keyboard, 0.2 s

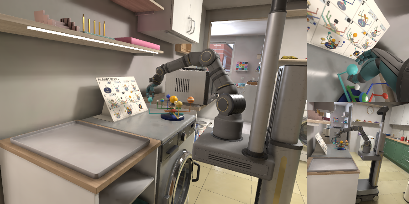R -11 204 1266, 1 100 -1, -53 1 84, 45, tips 12 10 104, 18 68 105, 4 68 105. Base. Camera 348, 1 18 98, 100 -5 0

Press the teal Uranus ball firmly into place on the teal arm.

> d1 f6 w1
